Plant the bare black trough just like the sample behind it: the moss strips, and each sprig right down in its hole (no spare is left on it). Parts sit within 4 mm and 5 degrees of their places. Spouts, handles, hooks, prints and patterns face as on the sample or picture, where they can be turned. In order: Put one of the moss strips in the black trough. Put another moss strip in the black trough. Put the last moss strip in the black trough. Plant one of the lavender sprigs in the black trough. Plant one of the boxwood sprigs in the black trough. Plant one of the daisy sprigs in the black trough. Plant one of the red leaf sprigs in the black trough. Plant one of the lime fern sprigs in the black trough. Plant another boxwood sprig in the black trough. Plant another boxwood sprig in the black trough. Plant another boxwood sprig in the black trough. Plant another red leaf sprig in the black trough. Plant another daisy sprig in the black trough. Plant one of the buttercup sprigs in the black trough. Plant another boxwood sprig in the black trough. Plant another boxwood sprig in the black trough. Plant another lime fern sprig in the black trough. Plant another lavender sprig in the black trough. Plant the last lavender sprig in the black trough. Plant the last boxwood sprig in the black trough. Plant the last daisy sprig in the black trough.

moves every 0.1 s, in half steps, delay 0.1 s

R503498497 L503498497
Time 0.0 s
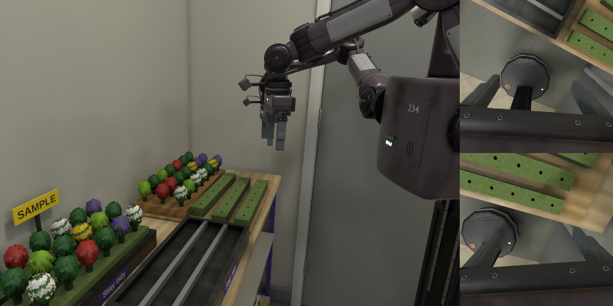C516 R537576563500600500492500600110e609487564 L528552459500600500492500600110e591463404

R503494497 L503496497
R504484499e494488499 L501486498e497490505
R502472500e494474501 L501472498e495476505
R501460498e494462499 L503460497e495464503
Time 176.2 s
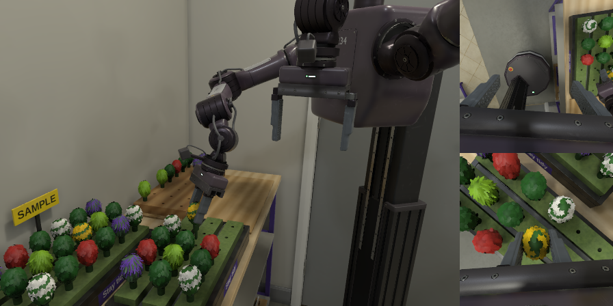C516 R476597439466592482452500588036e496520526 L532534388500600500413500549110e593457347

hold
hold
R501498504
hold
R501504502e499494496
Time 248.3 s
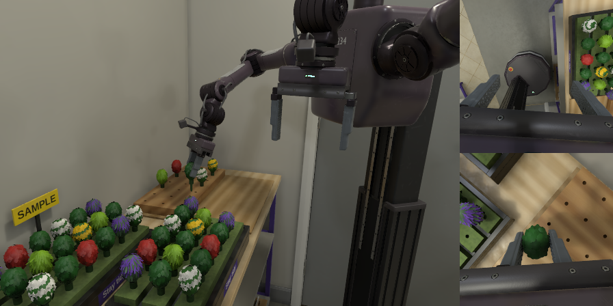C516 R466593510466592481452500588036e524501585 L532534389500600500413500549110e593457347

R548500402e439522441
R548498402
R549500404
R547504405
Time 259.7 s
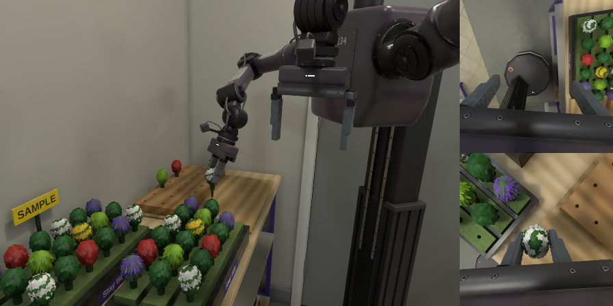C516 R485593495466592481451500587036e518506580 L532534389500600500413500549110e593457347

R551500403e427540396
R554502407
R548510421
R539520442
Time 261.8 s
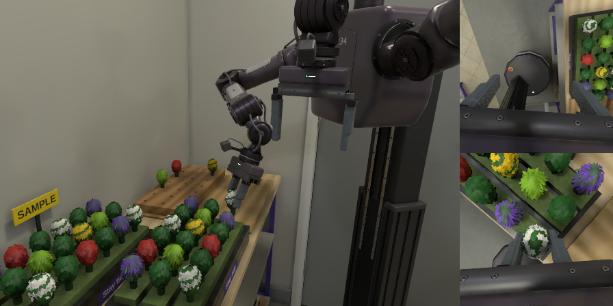C516 R501599465466592482452500588036e501521548 L532534389500600500413500549110e593458347

R503524503
R501524502
R501524502
R503526501e500502494
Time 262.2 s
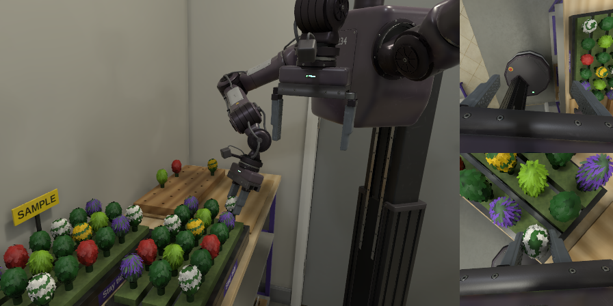C516 R501605465466592481452500588036e502523549 L533534389500600500413500549110e593458347

R503524501
R501520502
hold
hold
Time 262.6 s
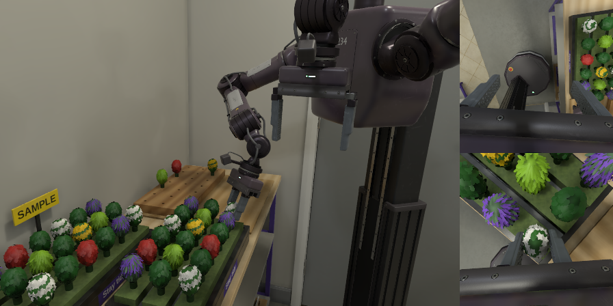C516 R501609465466592482452500588036e502524549 L532534389500600500413500549110e593458347

R501498502
hold
hold
hold
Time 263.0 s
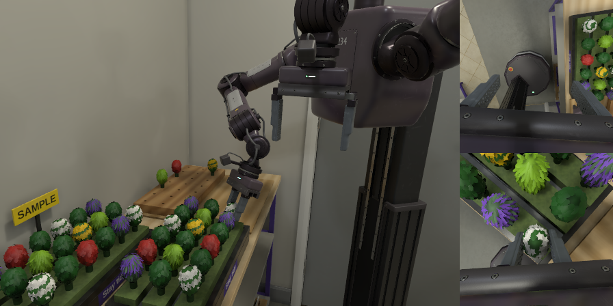C516 R501609465466592482452500588036e502524549 L532534389500600500413500549110e593458347

R503498501500500500526
hold
hold
hold
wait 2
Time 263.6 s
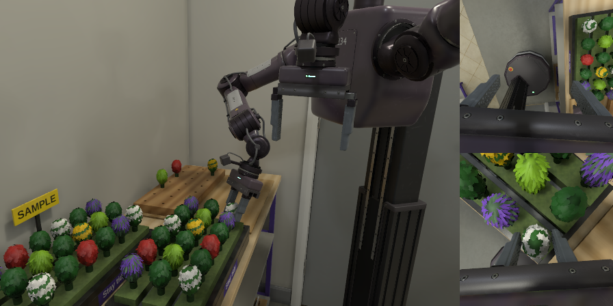C516 R501609465466592482452500588053e502524549 L532534389500600500413500549110e593458347

hold
R501500502
R501498502
R503480501
R503456501
R501432508
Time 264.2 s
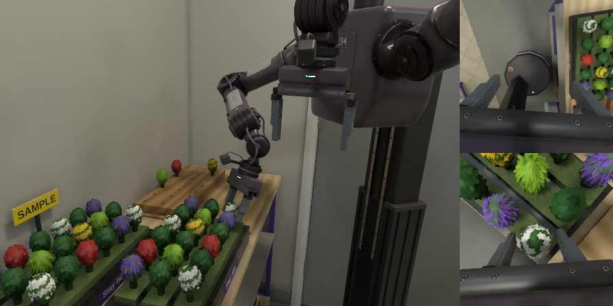C516 R501607465466592482452500588062e502523549 L532534389500600500413500549110e593458347

R496414518e486466503
R486426545e499456534
R476450575e524454580
R469472592e548454604
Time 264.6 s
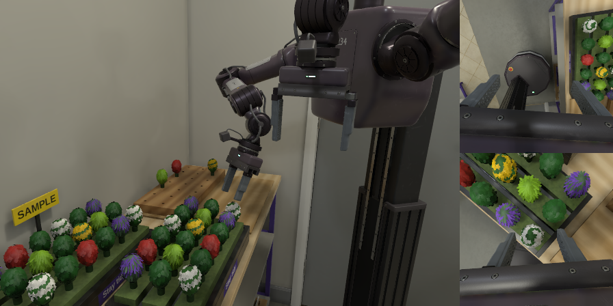C516 R500592469466592482452500588062e501517553 L532534388500600500413500549110e593458347

R470488594
R475494579
R480496558
R490498531
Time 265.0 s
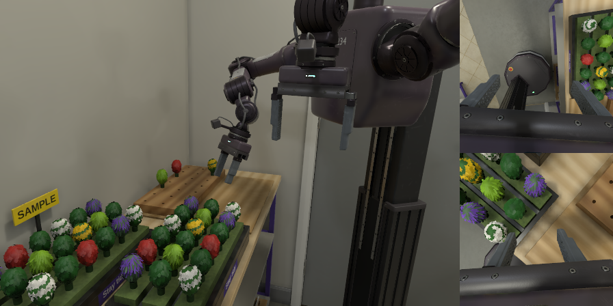C516 R493588489466592482452500588062e513508575 L532534389500600500413500549110e593458347

R497498510
hold
hold
R503500501
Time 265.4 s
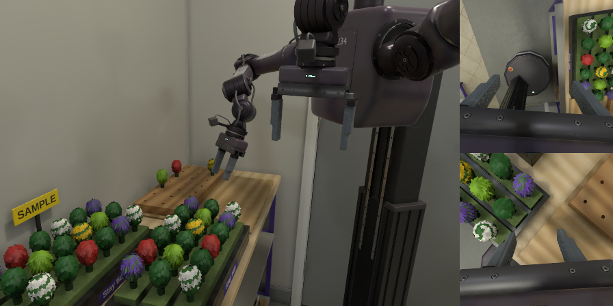C516 R491587492466592482452500588062e517506579 L532534389500600500413500549110e593458347

hold
hold
hold
hold
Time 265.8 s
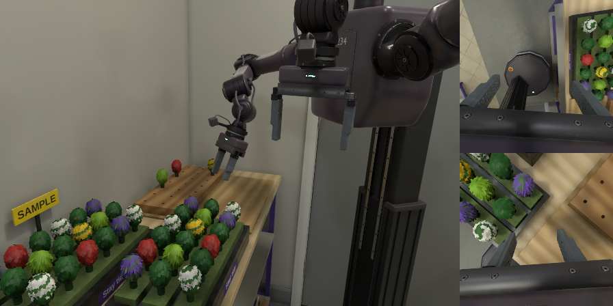C516 R491588492466592482452500588062e517506579 L532534389500600500413500549110e593458347

hold
hold
hold
hold
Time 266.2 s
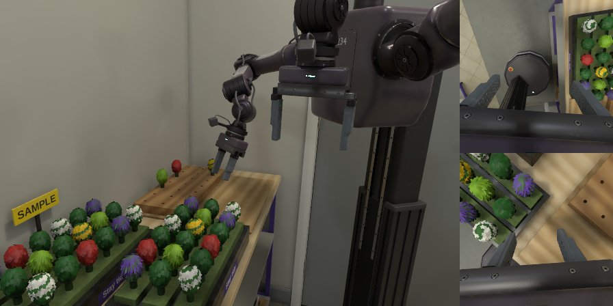C516 R491588492466592482452500588062e517506579 L532534389500600500413500549110e593458347

hold
hold
hold
hold
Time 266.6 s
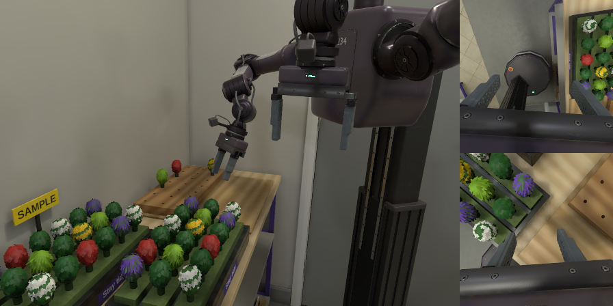C516 R491588492466592482452500588062e517506579 L532534389500600500413500549110e593458347

done
